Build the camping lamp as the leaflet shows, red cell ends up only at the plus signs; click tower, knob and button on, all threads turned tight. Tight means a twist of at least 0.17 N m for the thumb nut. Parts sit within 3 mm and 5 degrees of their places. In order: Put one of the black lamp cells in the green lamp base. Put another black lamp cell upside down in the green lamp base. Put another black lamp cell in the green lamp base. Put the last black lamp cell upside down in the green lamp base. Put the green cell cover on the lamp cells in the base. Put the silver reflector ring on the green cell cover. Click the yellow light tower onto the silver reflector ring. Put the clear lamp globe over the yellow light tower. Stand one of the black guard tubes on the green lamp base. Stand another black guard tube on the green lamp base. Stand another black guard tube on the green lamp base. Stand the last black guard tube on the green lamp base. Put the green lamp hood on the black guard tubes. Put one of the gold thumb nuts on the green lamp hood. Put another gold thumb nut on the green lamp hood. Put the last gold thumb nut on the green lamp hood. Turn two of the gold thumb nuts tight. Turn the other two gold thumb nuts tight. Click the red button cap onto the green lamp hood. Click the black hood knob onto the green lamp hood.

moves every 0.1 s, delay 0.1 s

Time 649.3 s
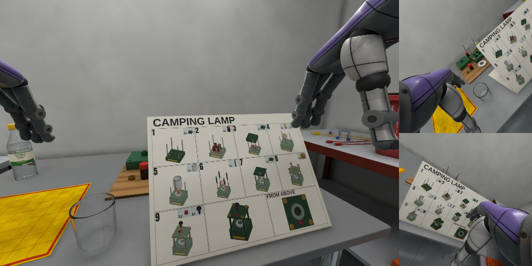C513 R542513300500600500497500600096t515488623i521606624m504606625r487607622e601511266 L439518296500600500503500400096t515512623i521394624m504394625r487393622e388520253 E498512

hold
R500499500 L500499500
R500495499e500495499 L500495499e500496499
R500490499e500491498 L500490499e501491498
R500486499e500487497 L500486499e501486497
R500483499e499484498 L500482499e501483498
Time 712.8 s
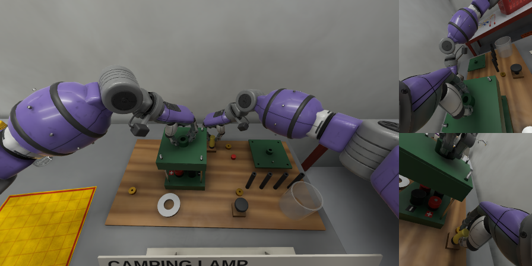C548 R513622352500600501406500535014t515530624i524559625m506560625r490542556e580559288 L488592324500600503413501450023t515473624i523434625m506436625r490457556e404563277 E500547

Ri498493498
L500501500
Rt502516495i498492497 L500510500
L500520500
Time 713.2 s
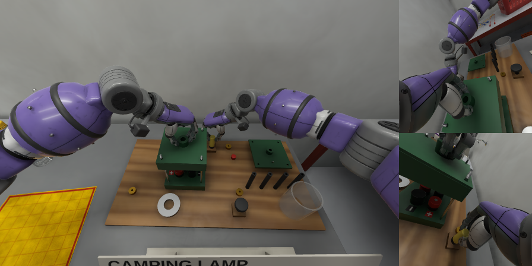C548 R513622352500600501406500535014t515530624i524559625m506560625r490543556e580559288 L488593324500600503413501450023t515473624i523434625m506436625r490457556e404564276 E500547

Rm500492497 L500527500
L500529500
L500531499
L500530499
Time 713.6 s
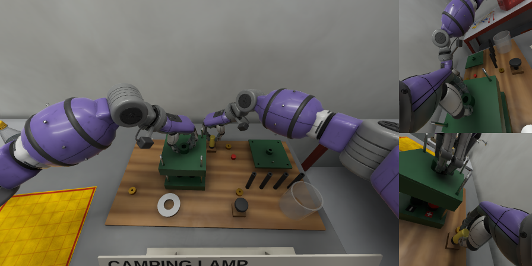C548 R513622352500600501406500535014t515530624i523559625m506560625r490543556e580559288 L488606324500600502413501450023t515473624i523434625m506436625r490457556e404569273 E500547

L500527500e500508495
Re500496501 L500522500e500505496
L500518500
R500500500 L500514500
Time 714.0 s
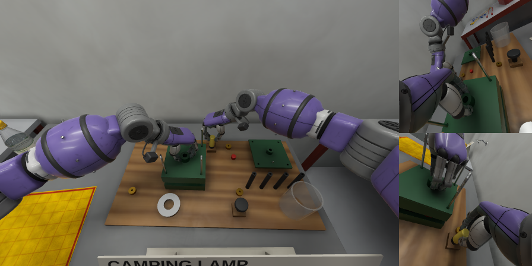C548 R513622352500600501406500535014t515530624i523559625m506560625r490543556e580558289 L488616324500600503413501451023t515473624i523434625m506436625r490457556e404572271 E500547

L500509500
hold
Lt502483495i499509498
hold
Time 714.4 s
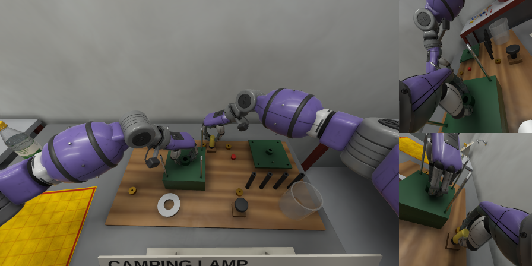C548 R513622352500600501406500535014t515530624i523559625m506560625r490543556e580559289 L488619324500600503413501450023t515473624i523434625m506436625r490457556e405573271 E500547

L500500500t501487497i499507499m500506498
Lt500496499i500502499m500502499
L500499500t500501500i500500499m500499500
Lt500501500i500499500m500499500
Lt500501500i499498500m500498500
Lt500502500i500497500m500498500
Lt500505500i500494500m500493500r500501501
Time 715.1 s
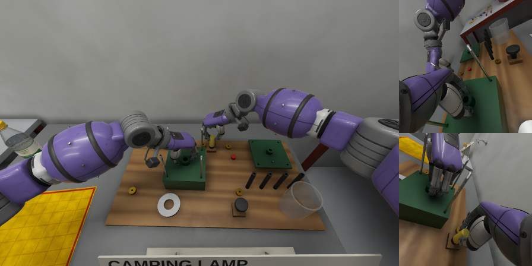C548 R513622352500600501406500535014t515530624i523559625m506560625r490543556e580559289 L488618324500600503413501450028t515475624i523431625m506433625r490457556e405573271 E500547

Lt500511500i500489501m500488500r500501505
Lt500514500i500485501m500484500r500501505
Lt500517500i500482500m500483500r500501505
Lt500517500i500482500m500483500r500501505
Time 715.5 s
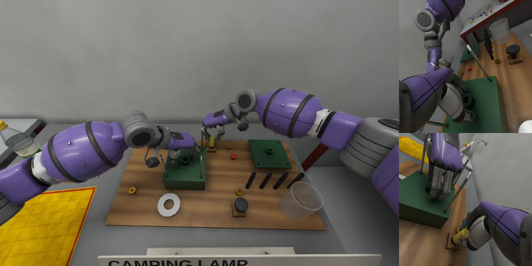C548 R513622352500600501406500535014t515530624i523559625m506560625r490543556e580559289 L488618324500600503413501450060t515490625i524415626m506416626r490458561e405573271 E500547

Lt500517500i500483500m500484500r500501504
Li500491500r500501503
Li500498499
Li500501500
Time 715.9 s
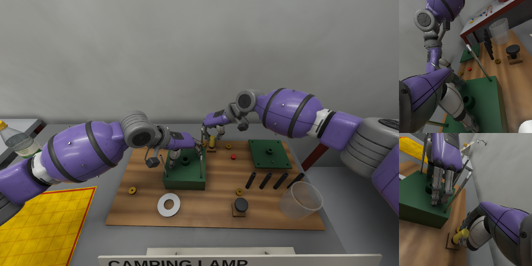C548 R513622352500600501406500535014t515530624i523559625m506560625r490543556e580559289 L488618324500600503413501450092t515507625i524400626m506400626r490460566e405573271 E500547

L500499500
L500496500
L500484500
L500471500
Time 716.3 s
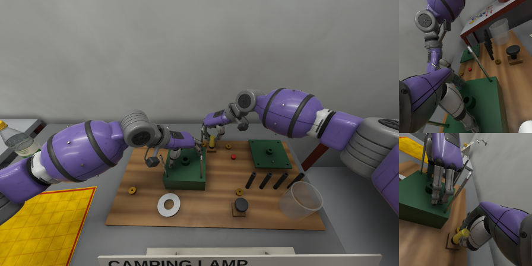C548 R513622352500600501406500535014t515530624i523559625m506560625r490543556e580559289 L488615324500600503413501451092t515507625i524399626m506400626r490460566e404572271 E500547

L500458500
L499448498
L495446490500506501500
Rt501516495i499492498m499491496 L491451480499514501500
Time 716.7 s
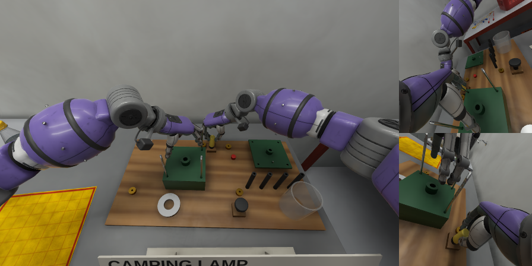C548 R513622352500600501406500535014t515530624i523559625m506560625r490543556e580559289 L487596322499600503412501453092t515507625i524399626m506400626r490460566e402565275 E500547

L485468466499523500500
L480488455498530500500
L479509452498532500500
L481522456498530500500
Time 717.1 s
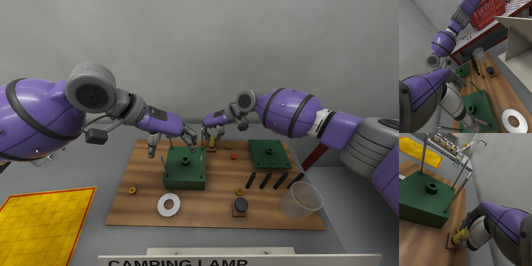C548 R513622352500600501406500535014t515530624i524559625m506559625r490543556e580559289 L480589306500600502401500489092t515507625i524399626m506400626r490460566e394560269 E500547

L485533465498524500500
L489539474498518500500e493508484
L494541485498511500500e497509489
L497539492499505501500
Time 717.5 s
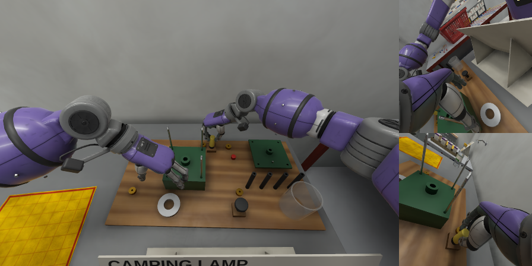C548 R513622352500600501406500535014t515530624i524559625m506559625r490543556e580559289 L475606294500600500401500517092t515507625i524399626m506400626r490460566e390563262 E500547

L499537496500502501500
L500537498500501500500
L500535500
L500536500
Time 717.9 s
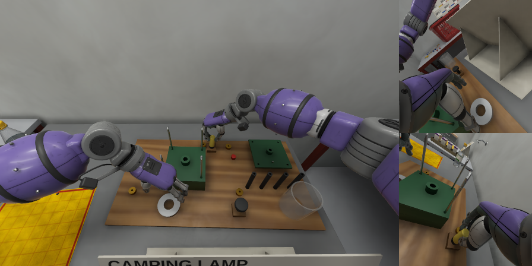C548 R513622352500600501406500535014t515530624i524559625m506559625r490543556e580559289 L475619293500600500402500518092t515507625i524399626m506400626r490460566e392569259 E500547

L500533500
L500530500
L500518500
hold
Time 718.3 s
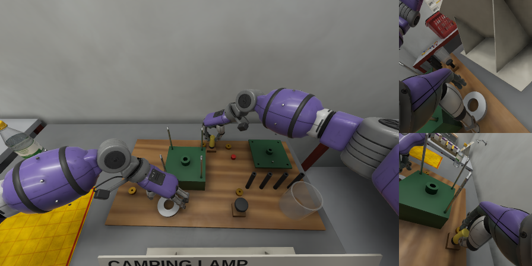C548 R513622352500600501406500535014t515530624i524559625m506559625r490543556e580559289 L475631293500600500402500518092t515507625i524399626m506400626r490460566e394573257 E500547

hold
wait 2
L500506501t500496500i500505500m500504500
L500513501
L500516500m500504500
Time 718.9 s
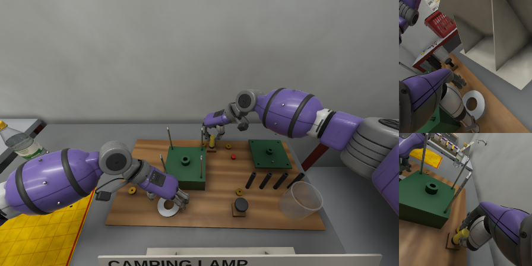C548 R513622352500600501406500535014t515530624i524559625m506559625r490543556e580559289 L475633293500600500402500518085t515504625i524404626m506403626r490460566e394574257 E500547

L500514500t500497500i500504500m500504500
L500509500t500496500i500504500m500504500
L500504500i500504500m500504500
Lt500497500i500504500m500505500
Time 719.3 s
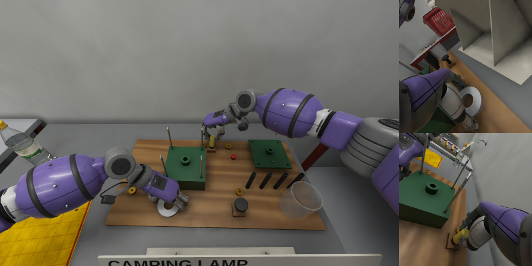C548 R513622352500600501406500535014t515530624i524559625m506559625r490543556e580559289 L475637293500600500402500518077t515500625i524408626m506407626r490460566e395576257 E500547

Lt500497500i500504500
Lt500497500i500504500m500505500
Lt500497500i500504500m500505500
Lt500497500i500504500m500505500
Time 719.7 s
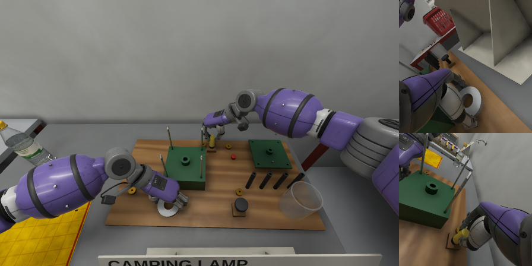C548 R513622352500600501406500535014t515530624i524559625m506559625r490543556e580559289 L475637293500600500402500518069t515497625i523413626m506412626r490460566e395576257 E500547

Lt500497500i500504500m500505500
Lt500501500i500499500m500501500
L500500500t500494500i500502500m500503499r500500499
L500499500t500486500i500505500m500506499r500500497
L500496500t501481500i499508500m500508499
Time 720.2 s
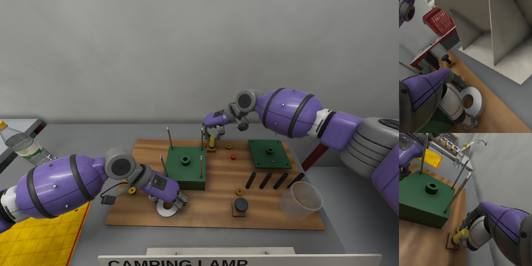C548 R513622352500600501406500535014t515530624i524559625m506559625r490543556e580559289 L475637293500600500402500518066t515496625i524415626m506414625r490460565e395576257 E500547

L500486500t501483500r500500497
L501475500t501483499i499510499m500510499r500500497
L501462501
L500453501r500500497e492480508
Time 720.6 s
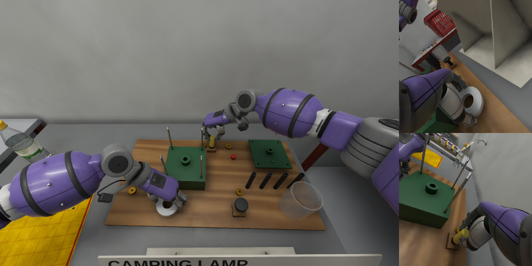C548 R513622352500600501406500535014t515530624i524559625m506559625r490543556e580559289 L475630293500600500402500518064t515494625i524416625m506415625r490460561e393572257 E500547

Ri498491497 L500449500i499508500m500508499
L500447500r500499497
L500447500500499500500
L501446502500498500500
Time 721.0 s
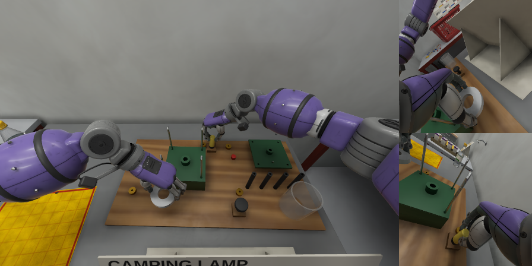C548 R513622352500600501406500535014t515530624i524559625m506559625r490543556e580559289 L475605293500600501402500518064t515494625i523416626m506415625r490459557e390564261 E500547

L504448508499494500500r500499499
L507451515499488500500
L511463525500479500500
L514476534500472500500t500482499r500499499
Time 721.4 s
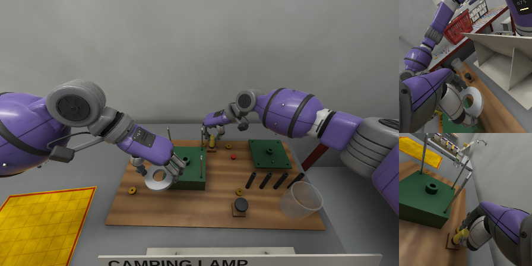C548 R513622352500600501406500535014t515530624i524559625m506559625r490543556e580559289 L477587298500600500400500506064t515494625i523416626m506415625r490458557e392558267 E500547

L516490539500468499500
L516503539500469499500e514501516
L516514538500469500500
L514521535501471500500
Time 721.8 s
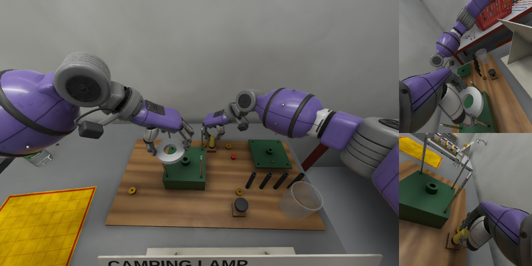C548 R513622352500600501406500535014t515530624i524559625m506559625r490543556e580558289 L484585315500600499410499456064t515494625i523416626m506415625r490457556e399558275 E500547

L511527526501478500500
L508531517501486500500
L504531509501493500500
L501530503501497500500
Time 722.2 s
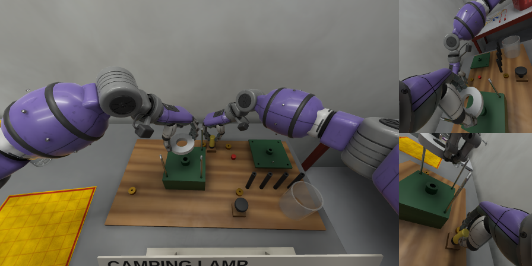C548 R513622352500600501406500535014t515530624i524559625m506559625r490543556e580558288 L488595323500600499422500438064t515494625i523416626m506415625r490457556e403564276 E500547

L500529500
L500527500
L500527500
L499525500
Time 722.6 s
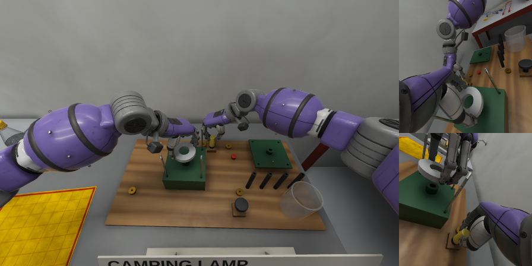C548 R513622352500600501406500535014t515530624i524559625m506559625r490543556e580558289 L488608324500600500423500436064t515494625i523416626m506415625r490457556e404569273 E500547

L500516499
hold
L500500500
hold
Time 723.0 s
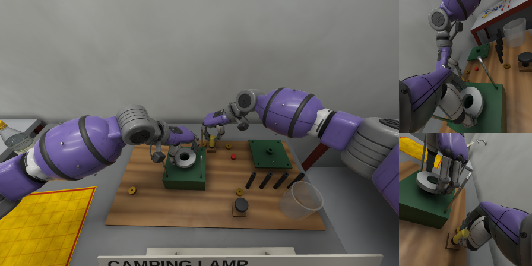C548 R513622352500600501406500535014t515530624i524559625m506559625r490543556e580558289 L488612323500600500423500436064t515494625i523416626m506415625r490457556e404571272 E500547

hold
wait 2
L500502501
L500504501
L501506501499500499500
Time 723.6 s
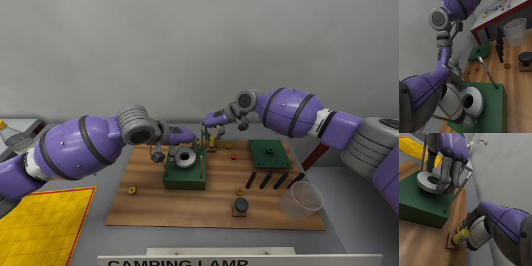C548 R513622352500600501406500535014t515530624i524559625m506559625r490543556e580558289 L488613324500600500423500436064t515494625i523416626m506415625r490457556e404571272 E500547

L500505500
L500505500
L500507500
L500510500
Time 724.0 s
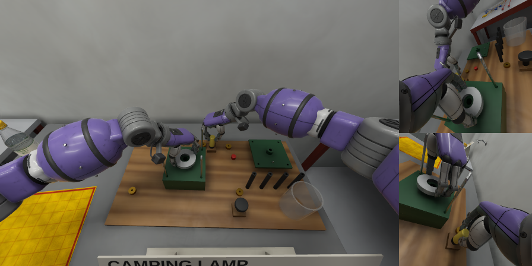C548 R513622352500600501406500535014t515530624i524559625m506559625r490543556e580558289 L488616324501600499423500436064t515494625i523416626m506415625r490457556e404572271 E500547

L500512500
L500508500
hold
L500500500
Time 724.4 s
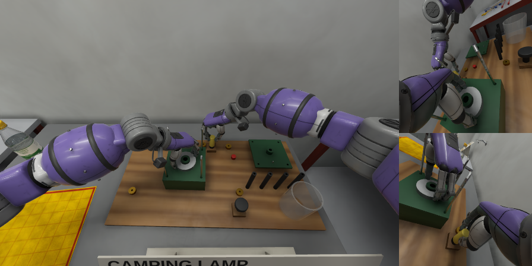C548 R513622352500600501406500535014t515530624i524559625m506559625r490543556e580558289 L488619324501600499423500436064t515494625i523416626m506415625r490457556e405574271 E500547

hold
R500498500 Lt500487500i500507500m501506499
R500488500 Lt500496500i500502500m500502500
R500475500 L500499500t500501500i500499500m500499500
R500462500 L500498500t500501500
R500452500 L500496500t500501500i500498500m500498500
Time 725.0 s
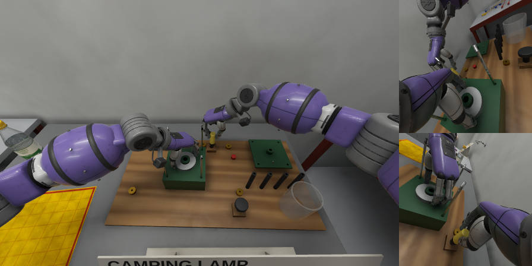C548 R513613352500600501406500535014t515530624i524559625m506559625r490543556e583554289 L488618324501600499423500436067t515496625i524414626m506414626r490457556e404573271 E500547

R500447500e507473503 L500485500t500502500i500497500m500498500
R500447500e505472503 L500471500t500504500i500494500m500494500r500501502
R498446499e503472503 L499457500t500503500r500501505
R497448496499501500500t500515495i498491496e503474502 L496451498t500501500i500496500r500501505
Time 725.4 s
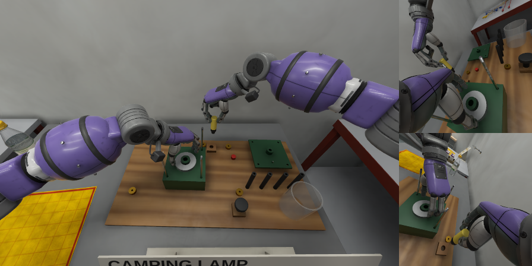C548 R513591352500600501406499535014t515530624i524559625m506559625r490543556e585544290 L488608324501600500423501436076t515500625i524409626m506409626r490458558e404569273 E500547

R491450490500503500500 L482457493500504501500r500501506
R484453482500506500500 L466470486500508501500r500501505
R475464471499510500500 L453492481500510500500r500501504
R468476463499513500500t502517495m500492496 L447510479500511500500e460482456
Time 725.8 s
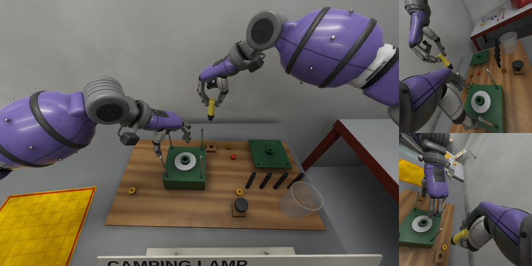C548 R505571342500600500411500545014t514529624i523558625m506559625r490543556e587534290 L473596318500600500416500445077t515499625i524407626m506408625r490460565e393561267 E500547

R465491460500514500500 L446522478499511500500r500500501e464481453
R465501461500514500500 L446526479499512500500
R470513466499512501500 L450528480500511500500
R476520473499510501500 L454530483500510500500
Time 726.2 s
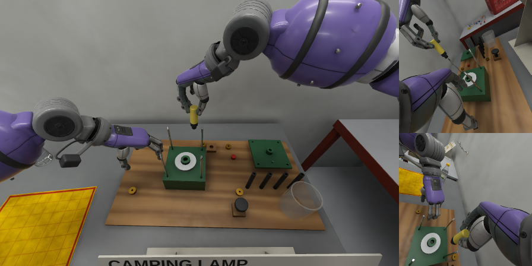C548 R493572329500600501420499559014t514529624i523558625m506559624r490543556e584530291 L454605310500600500409501458077t515499625i524407626m506408625r490460566e380553248 E500547

R484526482499506500500e491507505 L464533486500508500500
R491528490499503500500e495509503 L473535489500506501500
R496528496 L484536493
R499527499500501500500t503517495 L493535497
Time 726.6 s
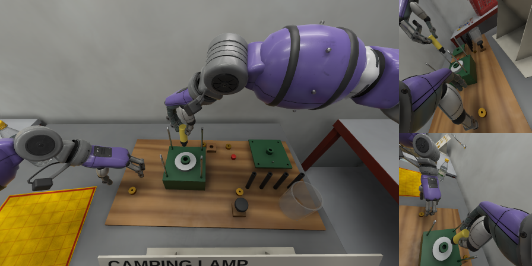C548 R488583323500600500423500564014t514529624i523558625m506559624r490543556e581534293 L441619305500600501406500466077t515499625i524407626m506408625r490460566e378552241 E500547

R500527500 L498534499500501500500
R500526500 L499529500
R500526500 L500519500500500500500
R500524500
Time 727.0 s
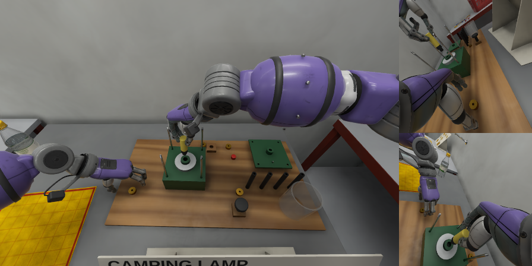C548 R488594323500600500424500565014t515529624i523558625m506559624r490543556e580540293 L441631305500600500406500467077t515499625i524407626m506408625r490460566e379557242 E500547

R500515500
R500505500
hold
hold
hold
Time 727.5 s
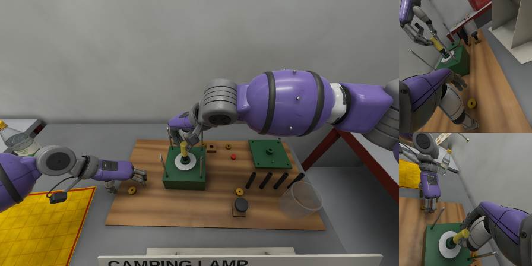C548 R488598323500600500424500565014t515529624i523558625m506559624r490543556e580543292 L441631305500600500406500467077t515499625i524407626m506408625r490460566e379557242 E500547

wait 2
R500502500500500499500 L501502500t500496500i500504500m500505500
R499504500501500498500 L501503500
R499505500 L500504500t500496500m501505500
R499504500 L500504500t500496500i500504500m501505500
R500504500 L500504500t500496500m500505500
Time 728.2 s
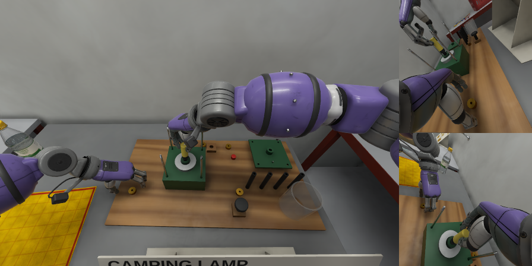C548 R488599323502600501424501565014t515529624i523558625m506559624r490543556e579543293 L441632305500600500406500466067t515495625i524412626m507414626r490460566e380558242 E500547

R500505500e498498501 L500503500t500496500i500504500m500505500
R500507500e500500500 L500503500t500496500i500504500m500505500
R500507500 L500504500t500496500i500504500m500505500
R500505500 L500504500t500496500i500504500m500505500
